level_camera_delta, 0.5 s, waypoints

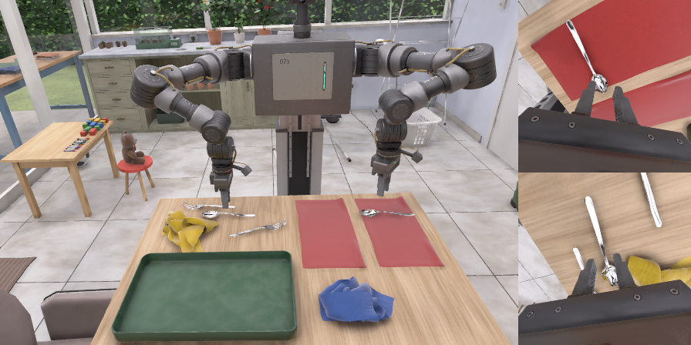R -143 692 1071, 0 100 0, -7 0 -100, 30. L 375 634 1020, 0 100 0, -62 0 -78, 30. Base. Camera 756, -2 48 88, 100 4 0

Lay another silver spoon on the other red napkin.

R500545501500495500500 L500500500
